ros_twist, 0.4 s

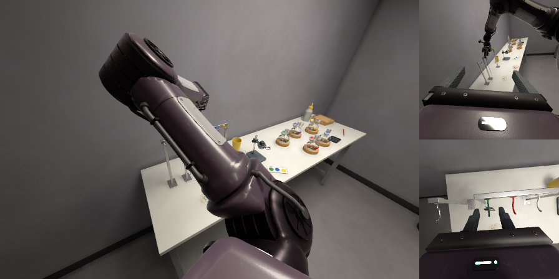R 482 -582 336, 32 -25 -91, -55 -83 4, 44. L 445 45 538, -5 -99 -13, -93 9 -36, 110. Camera 97 -79 746, 38 -73 -56, -89 -47 0

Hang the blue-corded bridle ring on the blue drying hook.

right_twist: {linear: {x: 0.017, y: -0.015, z: -0.052}, angular: {x: 0.00, y: 0.01, z: 0.00}}
right_gripper: {position: 0.044}
left_twist: {linear: {x: 0.000, y: -0.002, z: 0.000}, angular: {x: 0.00, y: 0.00, z: 0.00}}
left_gripper: {position: 0.110}
